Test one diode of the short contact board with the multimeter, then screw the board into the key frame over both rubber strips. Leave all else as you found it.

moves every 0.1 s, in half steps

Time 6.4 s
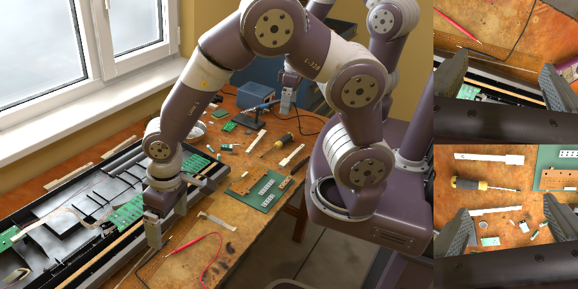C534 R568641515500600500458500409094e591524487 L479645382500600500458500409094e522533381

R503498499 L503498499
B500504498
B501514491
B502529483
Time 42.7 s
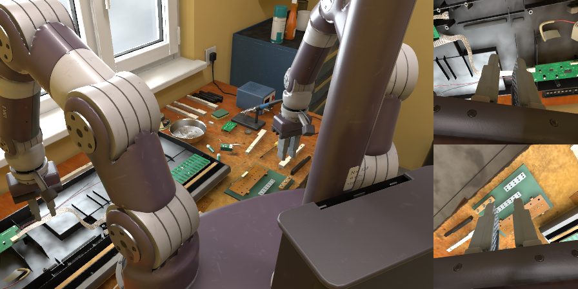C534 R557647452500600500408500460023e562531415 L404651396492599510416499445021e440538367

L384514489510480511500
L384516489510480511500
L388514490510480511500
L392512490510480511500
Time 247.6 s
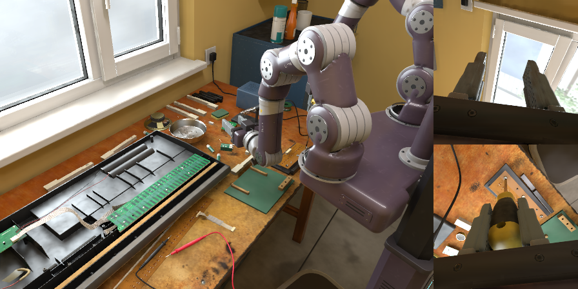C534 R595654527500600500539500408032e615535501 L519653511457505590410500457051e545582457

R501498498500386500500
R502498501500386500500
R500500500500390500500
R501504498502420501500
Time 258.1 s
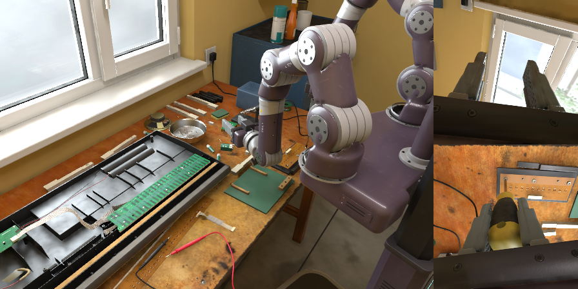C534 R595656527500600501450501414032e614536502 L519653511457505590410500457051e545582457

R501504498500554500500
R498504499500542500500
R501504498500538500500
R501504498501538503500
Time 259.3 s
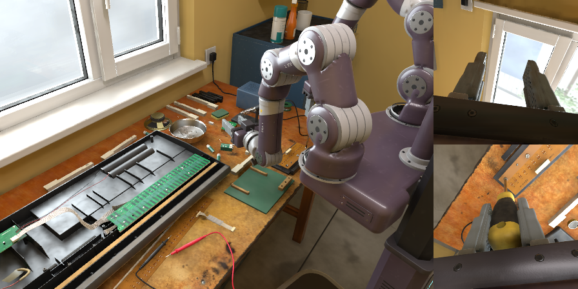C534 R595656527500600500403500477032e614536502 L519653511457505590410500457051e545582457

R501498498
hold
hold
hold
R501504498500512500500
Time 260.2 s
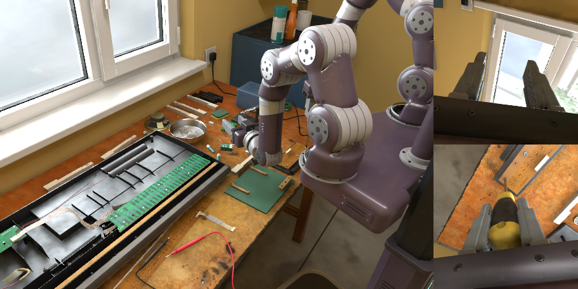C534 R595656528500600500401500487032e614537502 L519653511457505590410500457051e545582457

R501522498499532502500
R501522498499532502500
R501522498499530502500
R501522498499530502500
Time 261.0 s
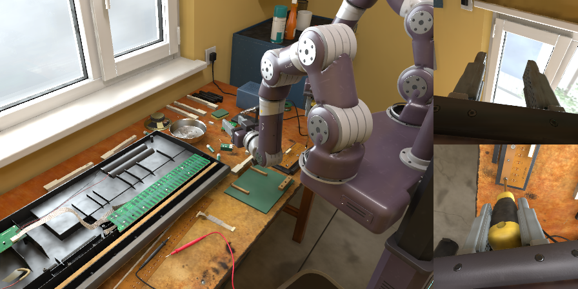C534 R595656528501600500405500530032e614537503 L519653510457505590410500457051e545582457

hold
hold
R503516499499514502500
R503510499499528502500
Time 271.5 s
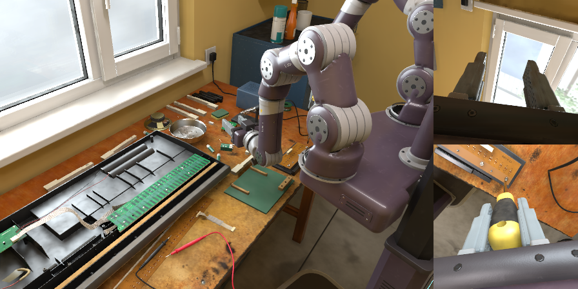C534 R595651528499600501491499600032e616533500 L519653511457505590410500457051e545582457

R479500468500440500500
R475500462500430500500
R474498462500426500500
R474498462500426500500
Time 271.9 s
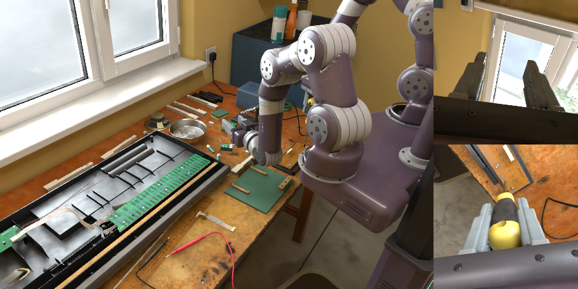C534 R589651521499600501446499584032e613533496 L519653511457505590410500457051e545582457

R476498465497432501500
R482498472497448501500
R490498484499468502500
R495498491500486500500
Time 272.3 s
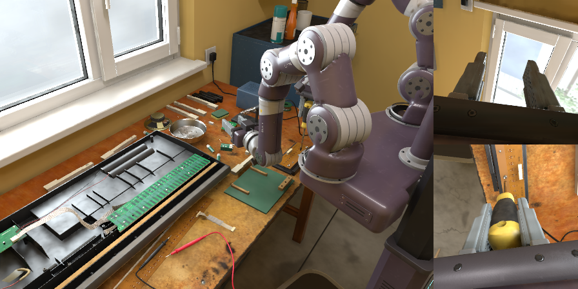C534 R585651515499600500418499558032e611533493 L519653511457505590410500457051e545582457

R500498496500496500500
hold
hold
R501506498
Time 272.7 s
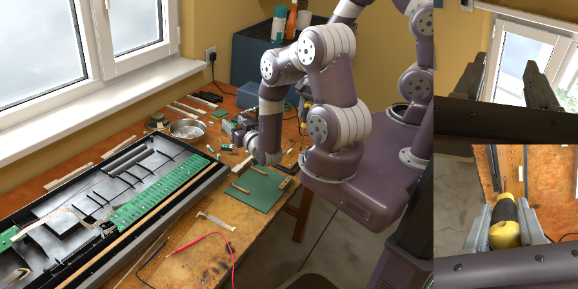C534 R585651515499600500417499556032e611533493 L519653511457505590410500457051e545582457

R502514496
R502518496
R501518498
R501516498
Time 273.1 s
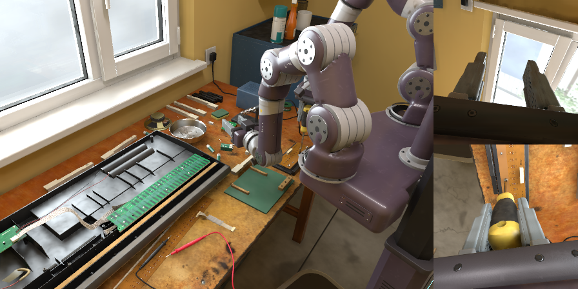C534 R585655515499600499417499556032e609535494 L519653511457505590410500457051e545582457

R501512498500502500500
R501510498500514500500
R503512499500526500500
R503516499500534500500
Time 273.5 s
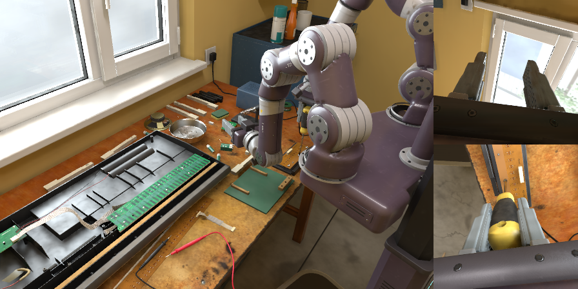C534 R585656515499600500425499566032e608536495 L519653511457505590410500457051e545582457

R503520499500536500500
R503522499500536500500
R503522499500534500500
R502522501500534500500
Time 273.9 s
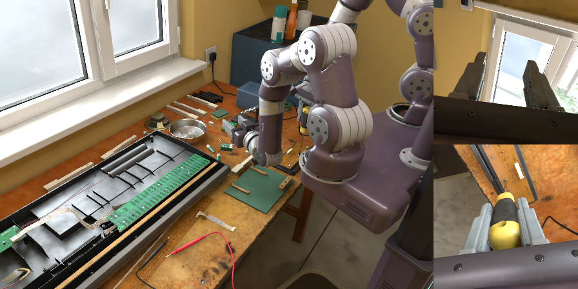C534 R585656515499600501443499582032e608536495 L519653510457505590410500457051e545582457

R502522501500536500500
R504522500499536502500
R504522500499536502500
R504522500500536500500
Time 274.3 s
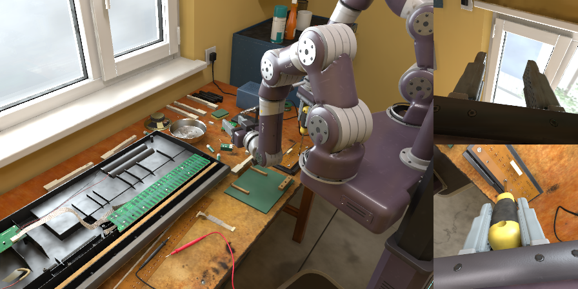C534 R585656515498600501464499593032e608536495 L519653510457505590410500457051e545582457

R503522499500538500500
R503522499500538500500
R504522500498536499500
R504522500498536499500
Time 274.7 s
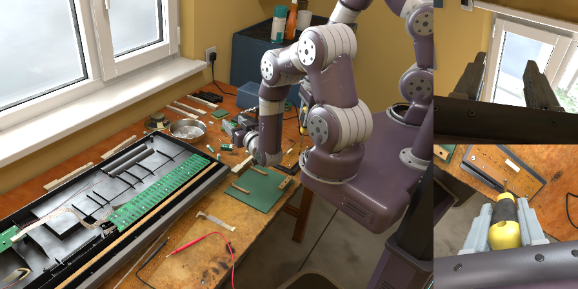C534 R585656515499600501488499599032e608536495 L519653510457505590410500457051e545582457

R504522500500536500500
R505522498500524500500
hold
hold
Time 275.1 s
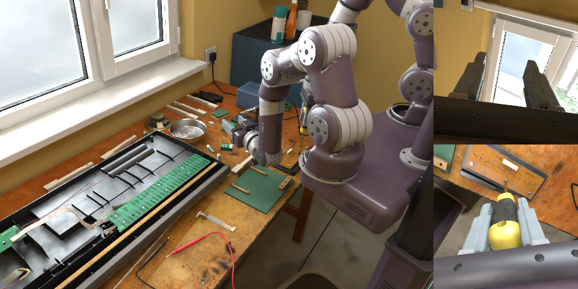C534 R585656515498600501501499600032e608536495 L519653510457505590410500457051e545582457

R504522500498514499500
R504522500498524499500
R504522500501530498500
R504522500501528498500
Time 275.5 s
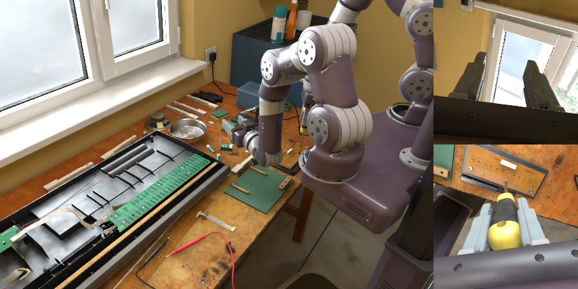C534 R585656515498600501515499599032e608536495 L519653510457505590410500457051e545582457

R504522500500518500500
R505522498500510500500
hold
hold
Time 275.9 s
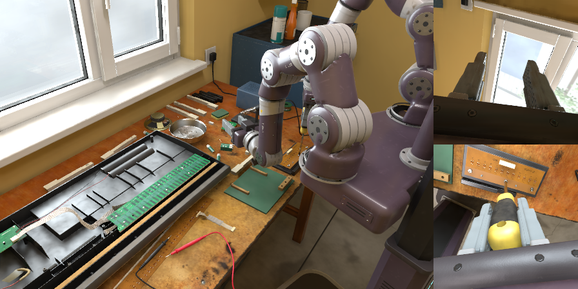C534 R585656515498600502519499598032e608536495 L519653510457505590410500457051e545582457

R504514500498490499500
R504506500498478499500
R504500500499482497500
R503494497501492498500
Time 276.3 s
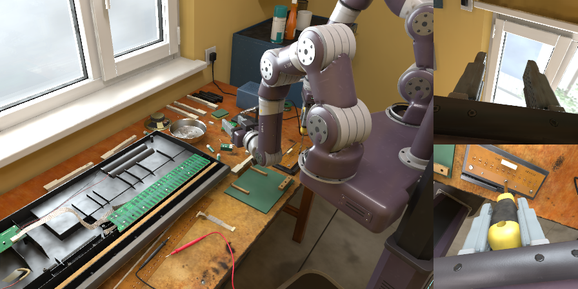C534 R585656516499600500509500600032e608536495 L519653511457505590410500457051e545582457

R503484497
R502478496
R501478498
R500480500
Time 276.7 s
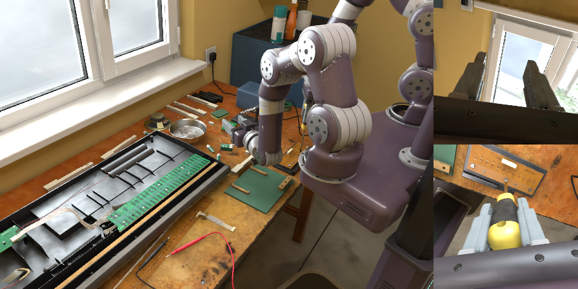C534 R585652515498600501509499600032e610533493 L519653511457505590410500457051e545582457

hold
R501496498
hold
hold
R500498496500488500500
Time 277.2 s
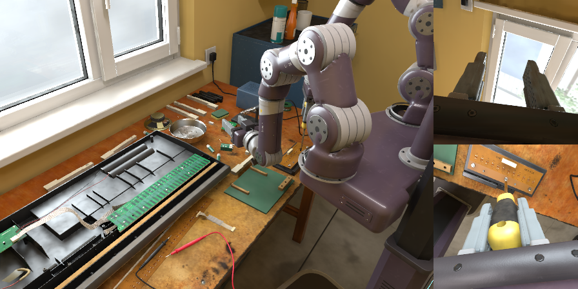C534 R585651515499600501509499600032e611532493 L519653511457505590410500457051e545582457

R499498493500474500500
R494498489500452500500
R490498484500434500500
R488498483500418500500
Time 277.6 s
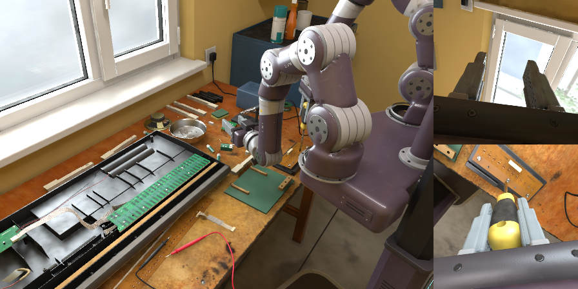C534 R584651513499600501477499597032e610532492 L519653511457505590410500457051e545582457

R487500481500410500500
R487500481500410500500
R487498481500412500500
R489498482500414500500
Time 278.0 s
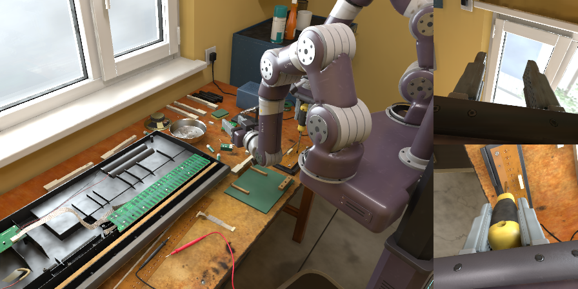C534 R581651510499600500423499564032e608533490 L519653511457505590410500457051e545582457

R489498482500416500500
R489498482500416500500
R487498481500414500500
R488500479500414500500
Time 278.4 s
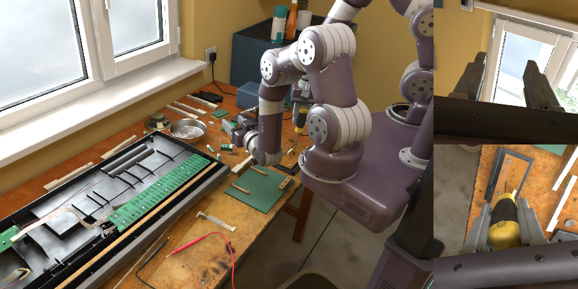C534 R578651506499600500400499507032e607533488 L519653511457505590410500457051e545582457

R489500480500414500500
R489498482500410500500
R487498481500408500500
R487498481500414500500
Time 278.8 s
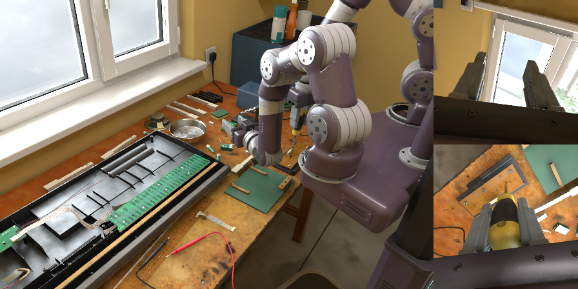C534 R575651502500600500416500445032e605533486 L519653511457505590410500457051e545582457

R490498484500424500500
R492498488500442500500
R495498491502462501500
R498498495502482501500
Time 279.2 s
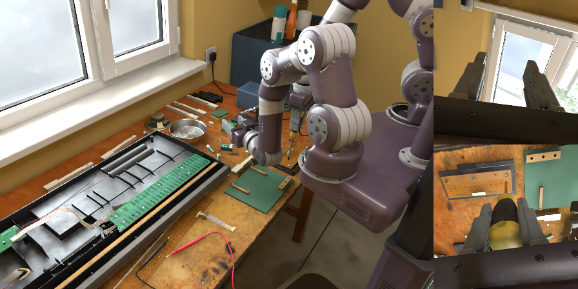C534 R573651500500600500447500415032e604533484 L519653511457505590410500457051e545582457

hold
hold
R503506499
R505514498
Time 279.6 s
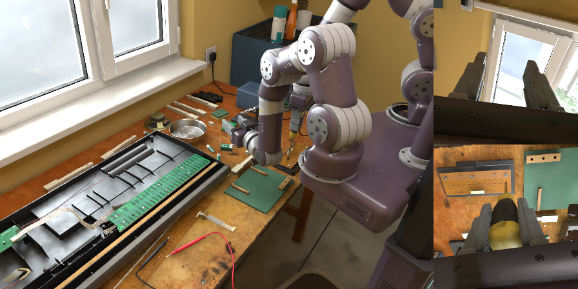C534 R573652500500600501449500414032e604533484 L519653511457505590410500457051e545582457

R505518498
R503518499
R500514500
R501512498500502500500
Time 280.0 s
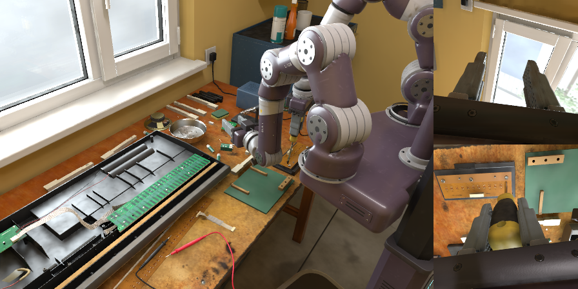C534 R573656500500600501449500414032e601536485 L519653511457505590410500457051e545582457

R503510499500514500500
R503510499500528500500
R503514499500534500500
R504518500500536500500
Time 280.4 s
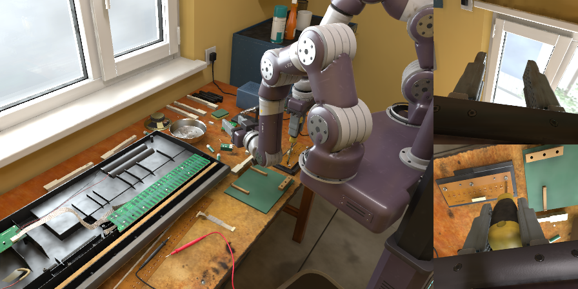C534 R573656500500600501436500423032e601537486 L519653511457505590410500457051e545582457

R504518500500538500500
R504520500500538500500
R504520500499538497500
R506520501499538497500
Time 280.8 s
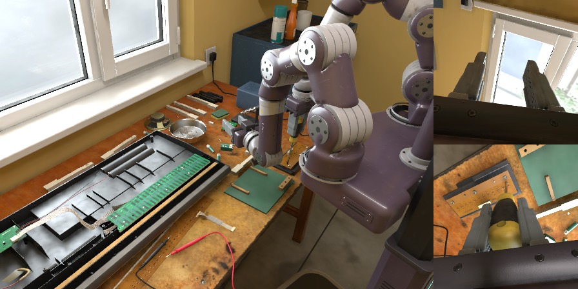C534 R573656500499600501419500442032e601537486 L519653510457505590410500457051e545582457

R506520501499538497500
R507520499501536498500
R507520499501536498500
R509520500499538497500
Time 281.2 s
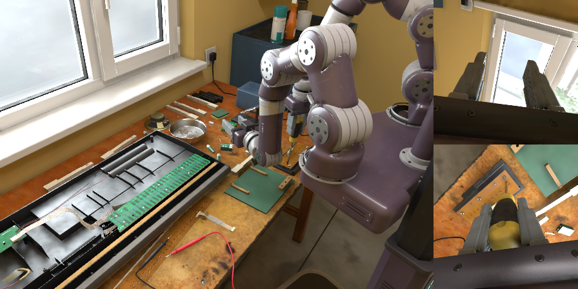C534 R573656500498600501407499464032e601537486 L519653510457505590410500457051e545582457

R508520502499538497500
R509520500500538496500
R509520500500538496500
R509520500500536496500
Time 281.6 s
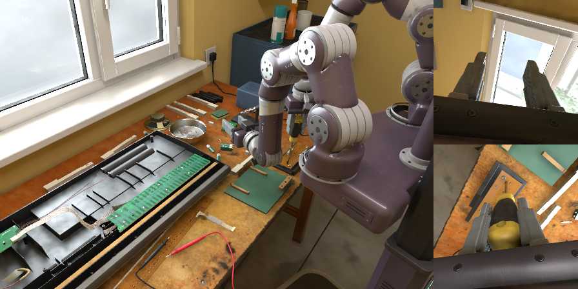C534 R573656500498600501401498490032e601536486 L519653510457505590410500457051e545582457

R509520500500536496500
R510520498498536495500
R510520498498524495500
hold
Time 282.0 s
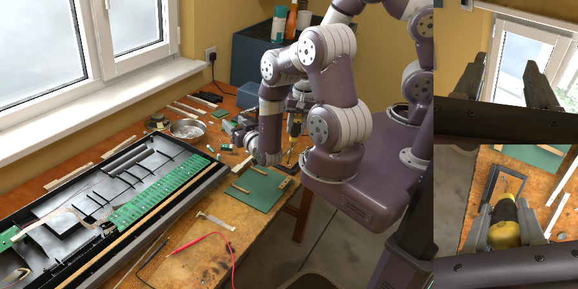C534 R573656500498600501401498512032e601536486 L519653511457505590410500457051e545582457

hold
R512520499498516495500
R512520499498530495500
R510520498498536495500
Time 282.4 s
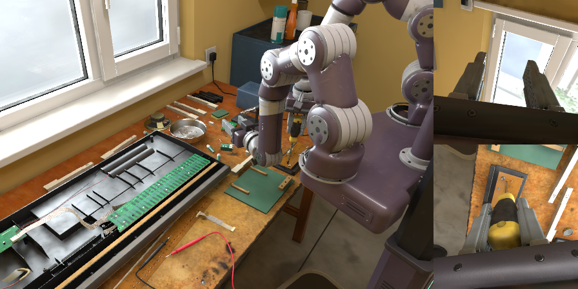C534 R573656500498600501403497522032e601536486 L519653511457505590410500457051e545582457

R511520496499536493500
R511520496498538495500
R512520497498538495500
R512520497498538495500
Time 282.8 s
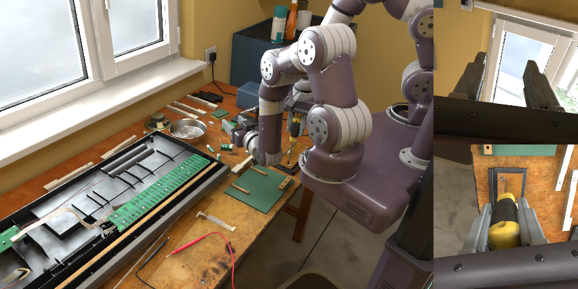C534 R573656500498600502412497547032e601536486 L519653511457505590410500457051e545582457

R511520496496536494500
R511520496496524494500
hold
hold
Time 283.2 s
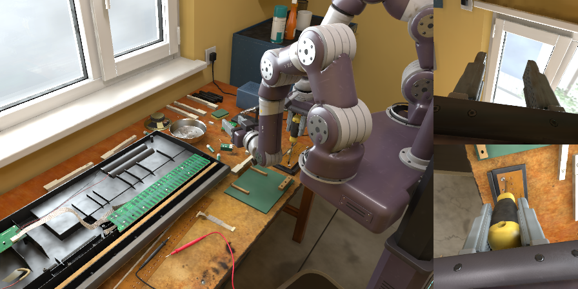C534 R573656500498600502421497561032e601536486 L519653511457505590410500457051e545582457

R511520496496516494500
R511520494496530494500
R511520494496536494500
R511520494496536494500
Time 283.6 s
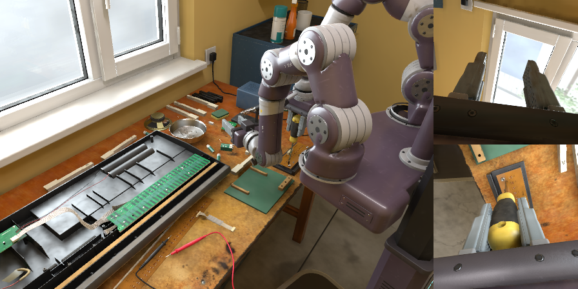C534 R573656500498600502431497573032e601536485 L519653511457505590410500457051e545582457

R511520494495538496500
R511520494495538496500
R511520494495538496500
R511520494496536494500
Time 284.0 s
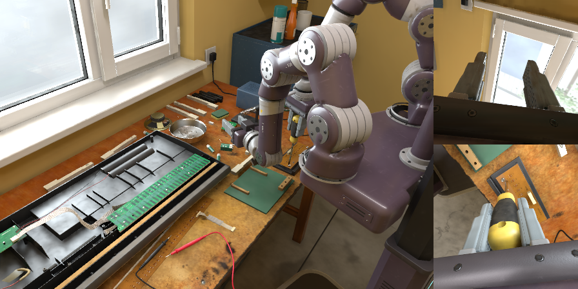C534 R573656500498600502452497588032e601536485 L519653511457505590410500457051e545582457

R511520494496524494500
hold
R511520496494502495500
hold
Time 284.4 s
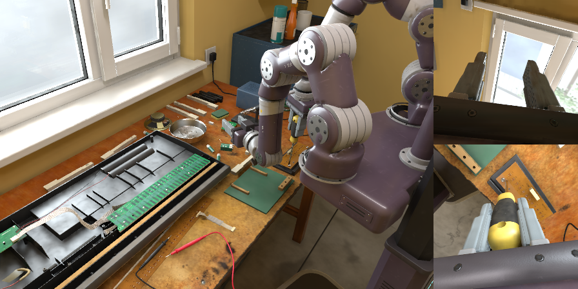C534 R573656500498600502461497592032e601536485 L519653511457505590410500457051e545582457

hold
R510510493
R510502493
R510490493
